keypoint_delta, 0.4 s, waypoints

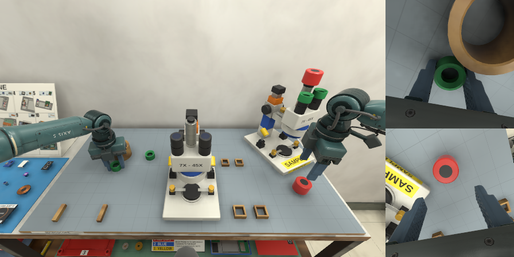R 343 397 335, -1 100 0, -23 0 -97, 67. L -293 511 430, 0 100 0, 96 0 27, 37. Base. Head -2 38. Camera 1336, 0 61 79, 100 0 0

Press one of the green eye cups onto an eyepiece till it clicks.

R519545502501499501499500501 L500500500487500497513500504 B500500500
